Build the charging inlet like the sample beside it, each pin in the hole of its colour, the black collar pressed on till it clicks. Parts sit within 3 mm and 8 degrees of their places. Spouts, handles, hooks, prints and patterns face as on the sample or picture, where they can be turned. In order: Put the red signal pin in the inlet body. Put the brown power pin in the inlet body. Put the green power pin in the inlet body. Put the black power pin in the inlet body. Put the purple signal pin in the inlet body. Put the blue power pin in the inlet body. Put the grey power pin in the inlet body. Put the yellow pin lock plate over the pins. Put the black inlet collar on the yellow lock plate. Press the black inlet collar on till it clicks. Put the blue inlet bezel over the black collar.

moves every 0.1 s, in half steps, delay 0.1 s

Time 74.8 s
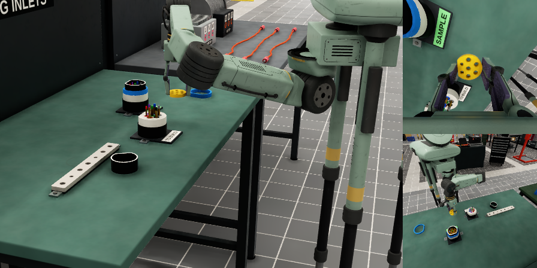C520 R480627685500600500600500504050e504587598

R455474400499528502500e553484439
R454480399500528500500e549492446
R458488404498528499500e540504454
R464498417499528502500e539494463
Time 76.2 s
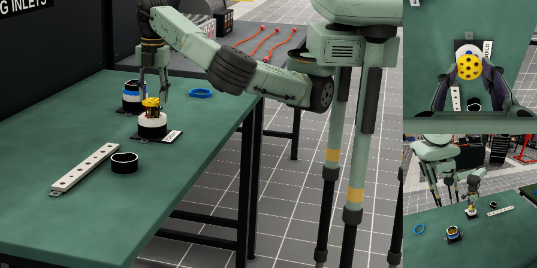C520 R466625654500600500596500470050e517586583

R500514500
R500518500
R500520500
R500524500
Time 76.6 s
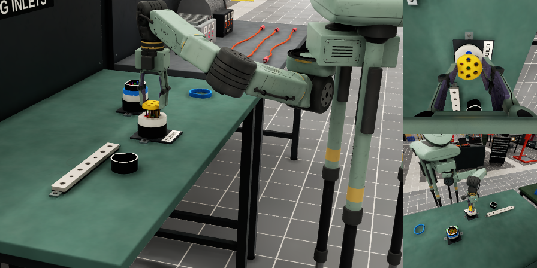C520 R466628654500600499596500471050e517588582

R500528500
R500526500
R500522500
R500512500
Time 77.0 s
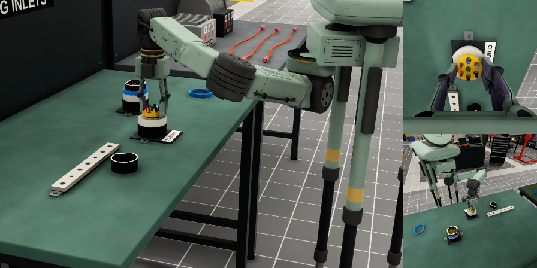C520 R466633654500600500596500471050e517590581

hold
hold
R500502500
R500500500502500501513
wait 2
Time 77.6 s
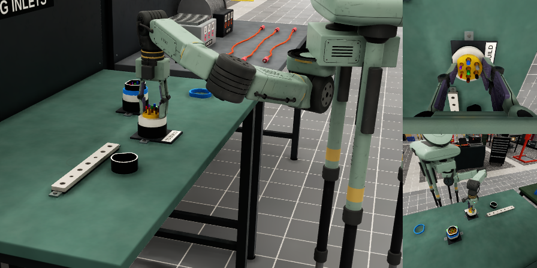C520 R466634654500600500596500471051e517591581

hold
hold
hold
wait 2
R500486500
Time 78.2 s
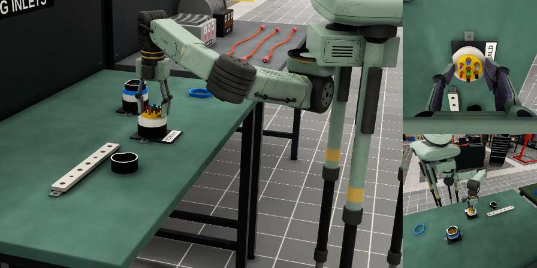C520 R466634654500600500596501471063e517591581

R500474500500498500524
R499468497500494500500
R499470490503490499500
R497474475504482500500
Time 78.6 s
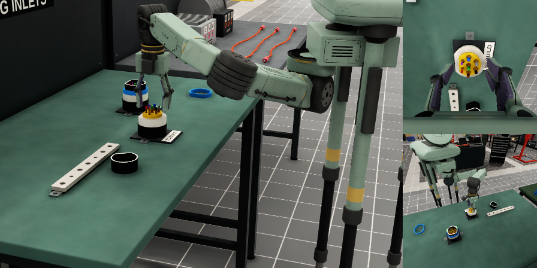C520 R466628653500600501597501474077e518588581

R493480458509472501500
R488488443511466502500
R483496431512462503500
R485502425512462503500
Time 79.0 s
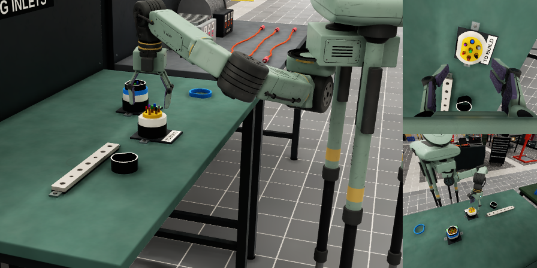C520 R464625642497600508600503498087e526589575

R484506422512462503500
R483508420511464502500
R482510419511462502500
R483512417510462503500
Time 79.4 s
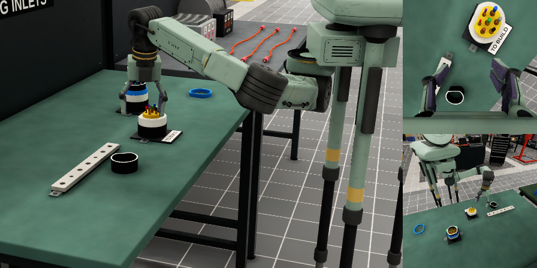C520 R460626625492598515597503526087e536593567

R483512420510464503500
R483512420511462505500
R483514420511462505500
R484518422511462505500
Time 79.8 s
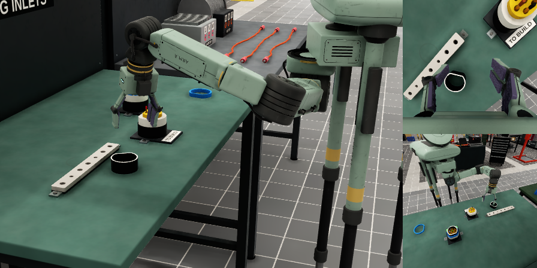C520 R457629610486597520587503548087e543597563

R484522427511462505500
R485526440510466503500
R490526454507470504500
R493522473505478503500
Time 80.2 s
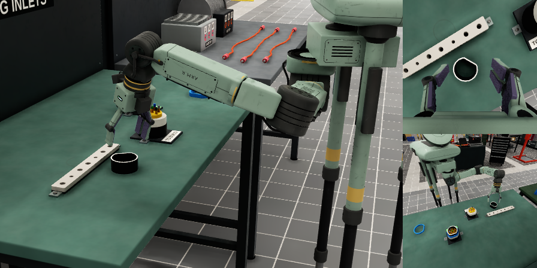C520 R454633596478595523572500569087e550602560

R497518486503486502500
hold
R500504500
hold
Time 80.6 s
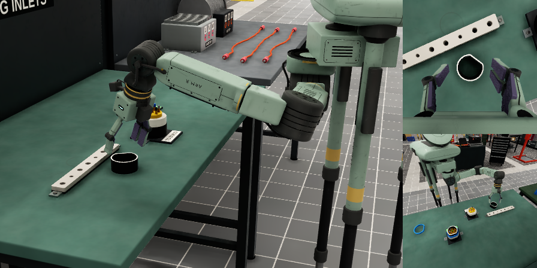C520 R453637593474594523566500575087e553605559

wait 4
R500510500
R500520500
R500534500
R503540499
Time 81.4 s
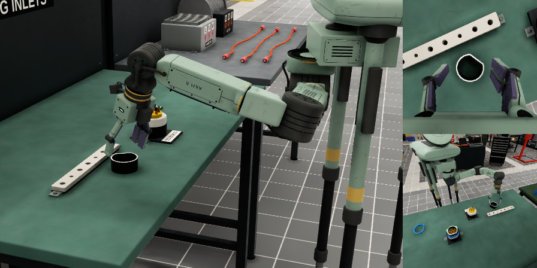C520 R453639593474594523566500575087e554607559

R503536499
R500528500
hold
R500504500
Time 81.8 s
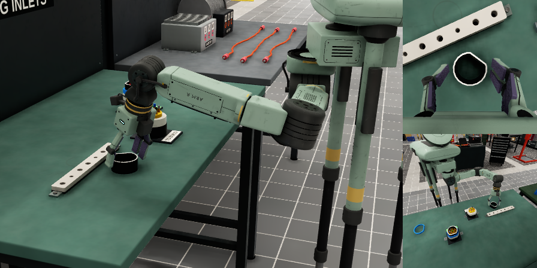C520 R453646593474594523566500575087e554610558

hold
R500500500500498500460
R500500500500498500460
R500500500500500500460
R500500500500500500460
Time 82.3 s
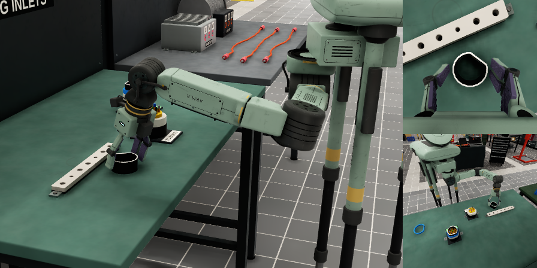C520 R453646593474594522565500576078e555610558

R500500500500500500460
R500500500500500500460
R500500500500500500490
R500500500500500500490
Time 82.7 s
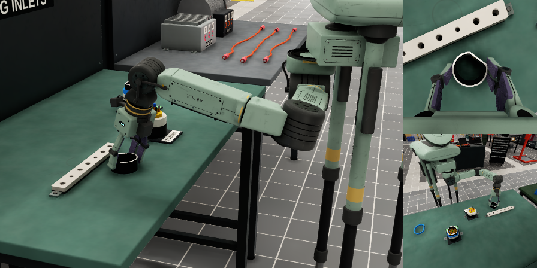C520 R453646593474594523565500576067e555610558

R500500500500500500490
hold
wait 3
R502490501500498500500
R501478505500494500500
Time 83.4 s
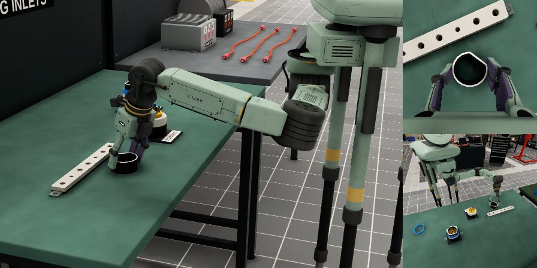C520 R453646593474594523565500576066e555609558

R504464524500484500500
R508456545500474500500
R514450565500466500500
R516452578500464500500
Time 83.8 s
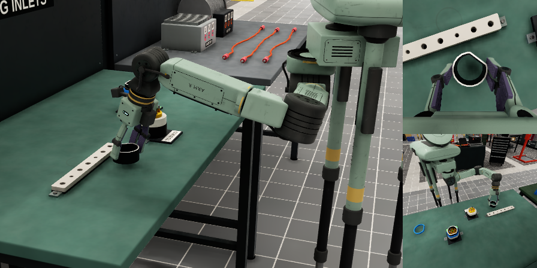C520 R455638599471594518554500584066e555602559

R518454590500462500500
R519458596501462498500
R519460596503462499500
R520460599502460501500
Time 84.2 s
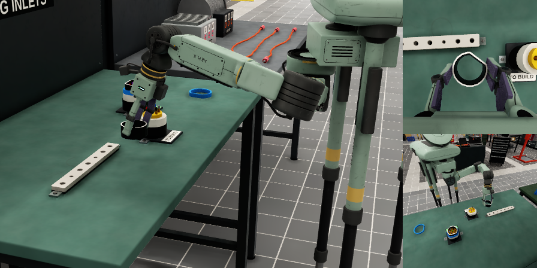C520 R459629618467594509528500596066e551588563

R521462597500460500500e450448535
R521462600501460498500e427480535
R518466593503460499500e418494539
R517474588503462499500e416496545
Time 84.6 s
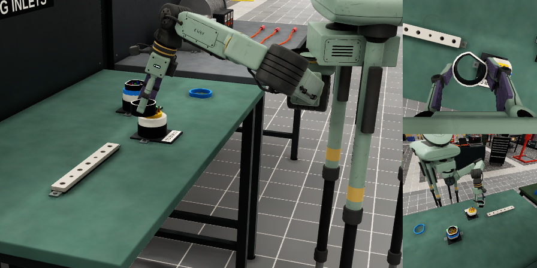C520 R463621639466594500499500600066e537581571

R515488572500464500500e433484546
R512504557500468500500
R508522533500474500500
R503534514501480498500e477512512
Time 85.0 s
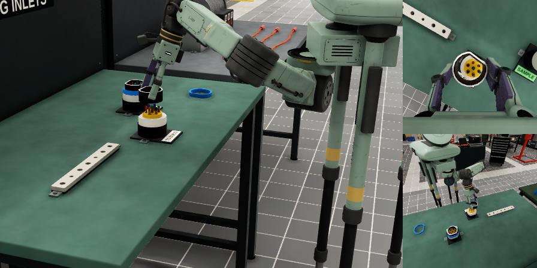C520 R466619653466594491475500597066e527577580

R501536503e478534498
R500530500502496501500e483538494
R500516500
R500506500500500500500
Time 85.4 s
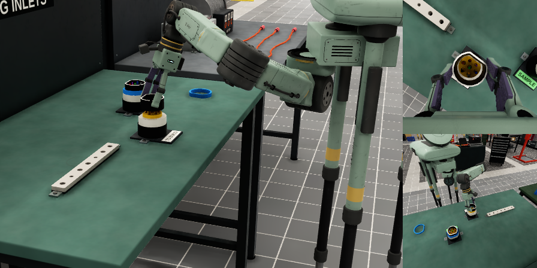C520 R466626654467594489468499595066e523583579

hold
hold
hold
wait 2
R500506500
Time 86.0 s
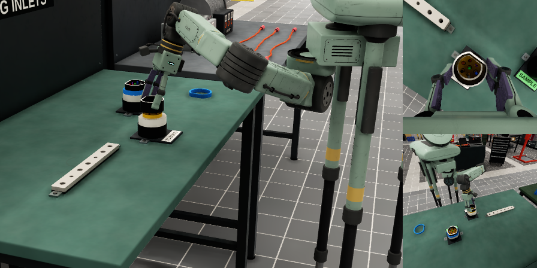C520 R466627654467594489468499595066e523583579

R500512500
R500514500
R500514500
R500514500
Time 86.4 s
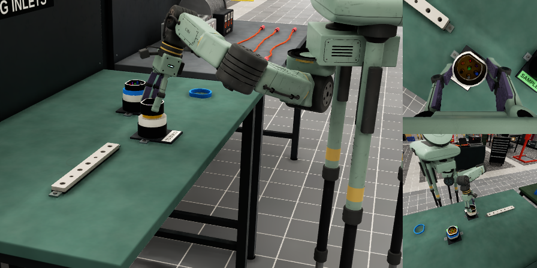C520 R466629654467594489468500595066e523584579

R500514500
hold
hold
hold
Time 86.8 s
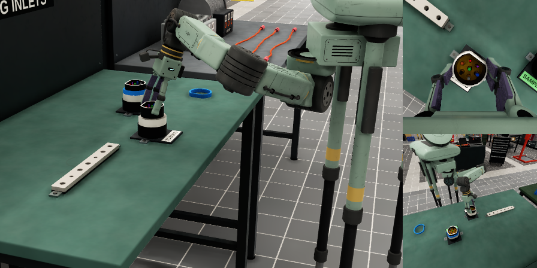C520 R466631654467594489468500595066e523585579

R500502500
R500500500500500500510
R500500500500500500509
hold
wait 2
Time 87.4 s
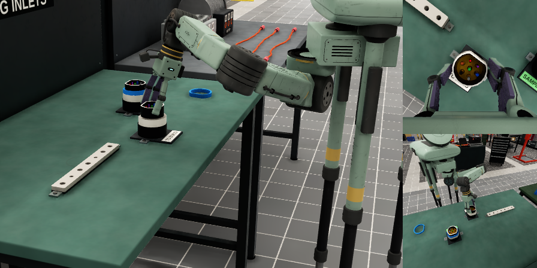C520 R466631654467594489468500595076e523585579

R500498500502500497500
R500496500502500492500
R500492500504500486500
R498488499507500481500
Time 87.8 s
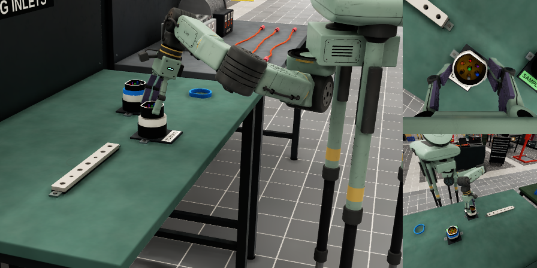C520 R466630654471595490468500595076e522585579

R498484499508500475500
R498482499510502471500
R497484501509500473500
R498488499507500476500
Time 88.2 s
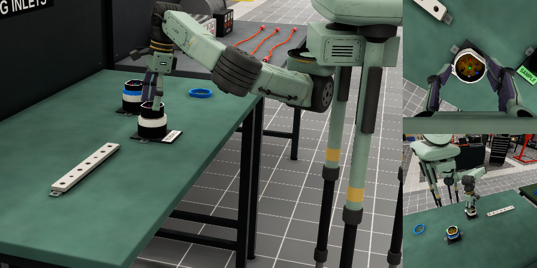C520 R466627654489599497468499595075e519587581

R500490500503500483500
R500494500502500489500
hold
hold
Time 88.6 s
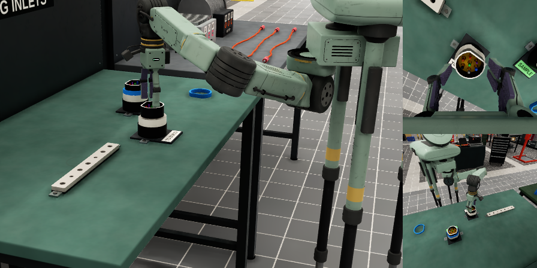C520 R466625654500600500468500595075e517587583

hold
R500500500500500500479
hold
hold
hold
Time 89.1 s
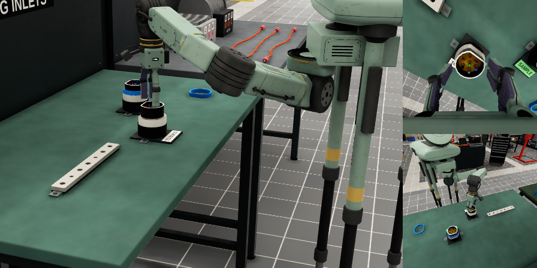C520 R466625654500600500468500595068e517587583

hold
hold
R500504500
R500510500
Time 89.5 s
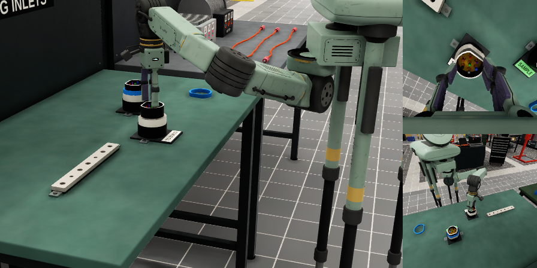C520 R466625654500600500468500595055e517587583

R500516500
R500520500
R498526499
R498532499
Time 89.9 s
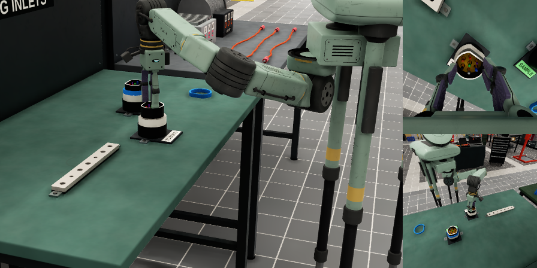C520 R466626654499600500468500595055e517587583

R498534499
hold
hold
R499522502501500498503
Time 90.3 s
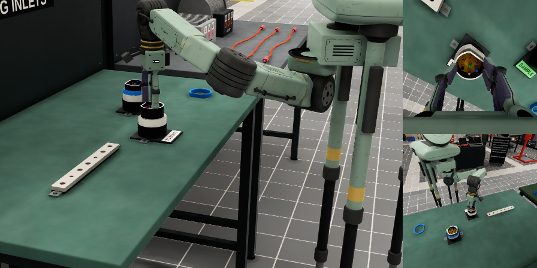C520 R466626654499600500468500595056e517588583

R499510502501500498540
R500494507500500500540
R504476516500498500535
R515472542
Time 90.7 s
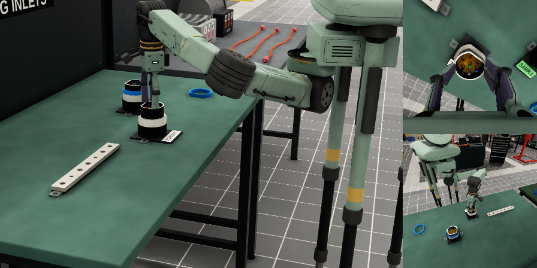C520 R466626655500600500468500595076e516586584

R522482567500496500500e474480536
R528496589500496500500e464482548
R531506599500494500500e460484555
R534512602
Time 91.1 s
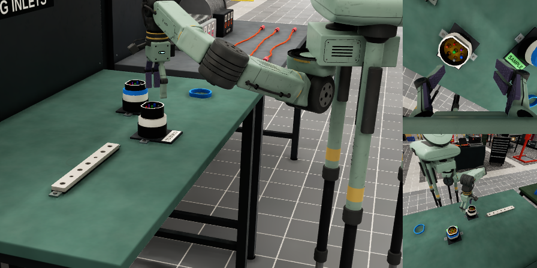C520 R471623670500600500465500594100e510582593

R534516602500496500500
R534516602500496500500
R534516602500496500500
R534516602503496499500
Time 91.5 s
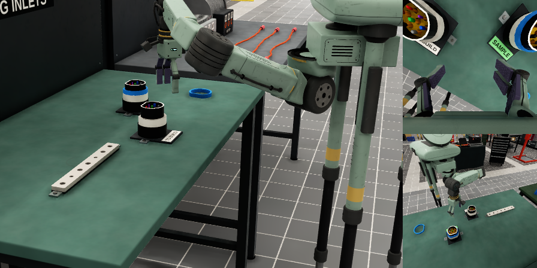C520 R478626691500600499462501593100e502578608

R534516602503496499500e458514580
R533516600502496501500e455530585
R534518602500496500500e463522592
R531518599500494500500
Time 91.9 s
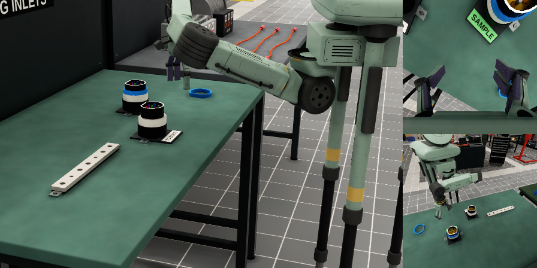C520 R485629713500600500459500591100e494581627

R532516601
R533516600502496501500
R534518602503496499500
R532522601503496499500
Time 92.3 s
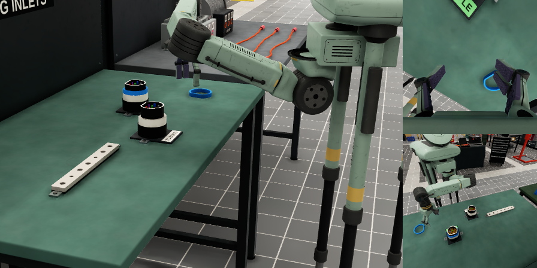C520 R492633734500600499456501590100e492581647

R531526599502496501500
R529530588502496501500
R525532571502496501500
R514530546
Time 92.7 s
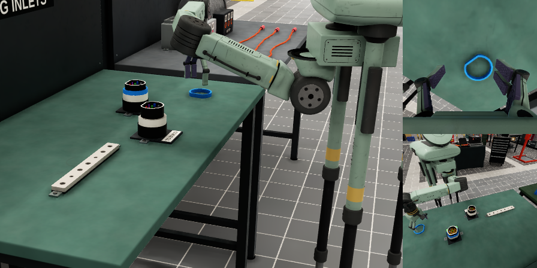C520 R499639754500600499453501588100e493583666

R505524522502498501500
R499514506
hold
R500500500
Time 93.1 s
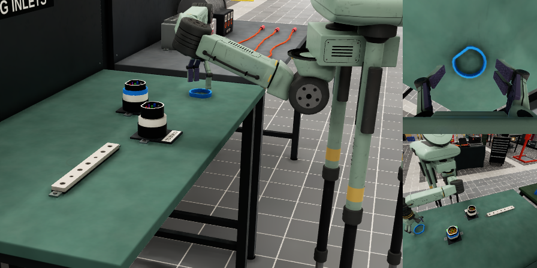C520 R500643759500600500452500588100e493584669

hold
hold
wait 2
R500508500
R501514498
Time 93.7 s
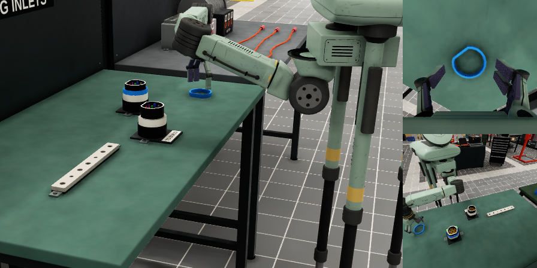C520 R500643759500600500452500588100e493585668

R501526498500498500500
R499530497e492520498
R499526497
R498518499
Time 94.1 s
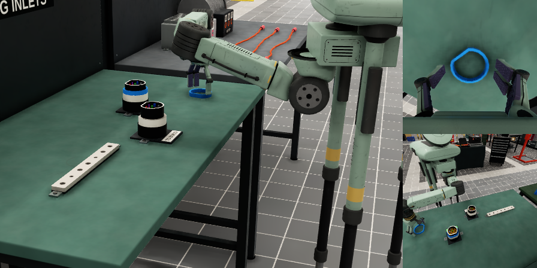C520 R500648758500600500452500588100e492587668

R500510500
hold
hold
R500500500500500500460
R500500500500500500460
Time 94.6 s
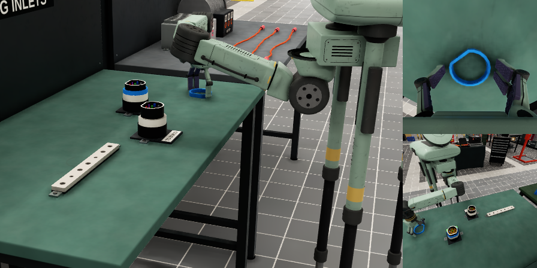C520 R500650758500600500452500587100e492588668

R500500500500500500460
R500500500500500500460
R500500500500500500460
R500500500500500500460
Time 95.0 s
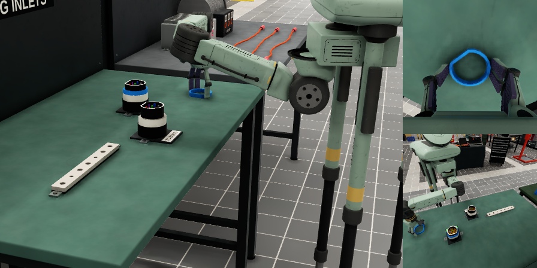C520 R500650758500600500452500587080e492588668

R500500500500500500490
R500500500500500500490
R500500500500500500490
hold
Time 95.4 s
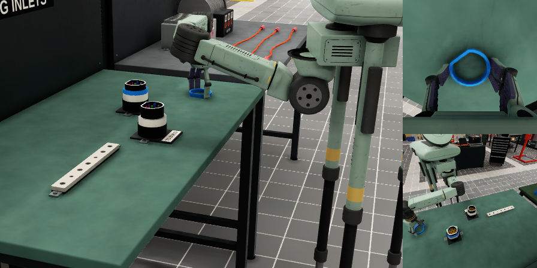C520 R500650758500600500452500587079e492588668

hold
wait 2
R499488497500502500500
R498476492500506500500
R491466473500516500500
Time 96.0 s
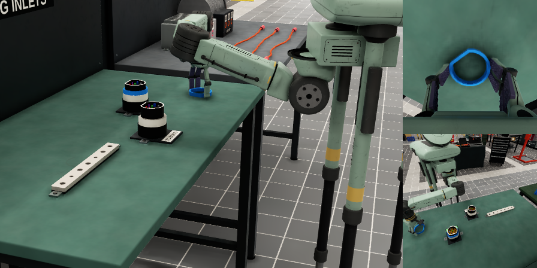C520 R500648757500600500453500588079e492587667

R482462449500526500500
R474460423500534500500
R470464407498538499500
R466468398498540499500
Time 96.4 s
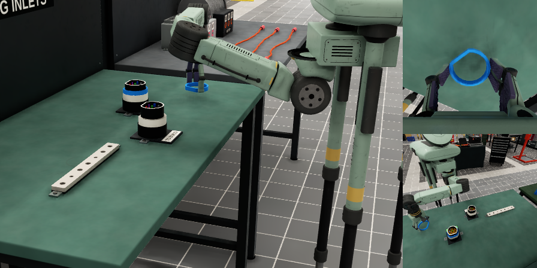C520 R495640743499600501475499597079e490584652

R466474395498538499500
R465476392498538499500e503512399
R465476392498540499500
R463476391498540499500
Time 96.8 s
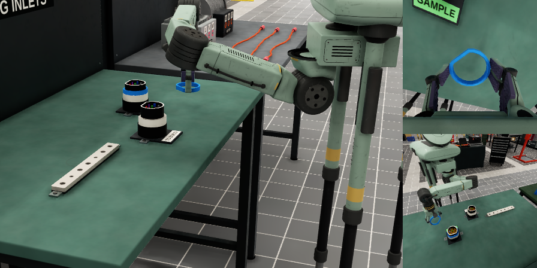C520 R488634721500600501503499600079e491586631

R463476391498538499500
R465478392500538500500
R466478395500538500500
R465476392497538501500e541492417
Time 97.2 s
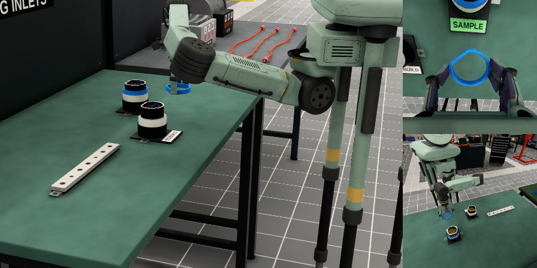C520 R480629698500600501531499595079e496589610

R465476392497538501500e545490422
R465476392500540500500e551488423
R465480397500538500500e550490432
R465482397497538501500e548494440
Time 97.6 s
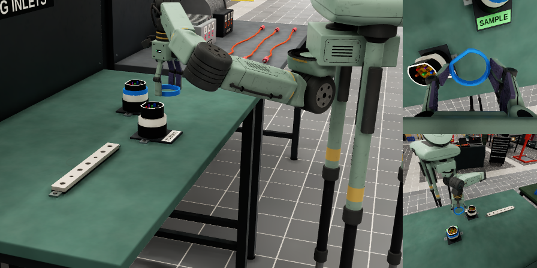C520 R473624675500600501557499582079e507587594

R467488400497538501500e550488448
R470498414500536500500e543496456
R476506432500532500500e534496467
R485512458500524500500e524494480
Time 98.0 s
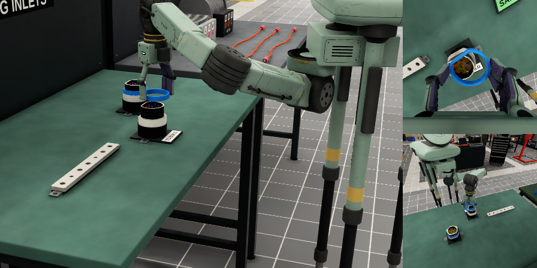C520 R467623657500600501576499565079e516586584

R494514480499514502500e516492489
R499510495499506502500e507494497
hold
hold
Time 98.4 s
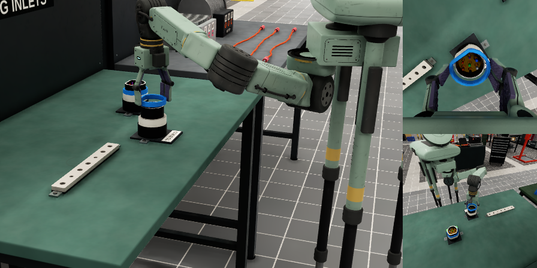C520 R466625654500600501580500560079e518585583

R500500500
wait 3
R500506500
R500512500
R500516500
R500512500
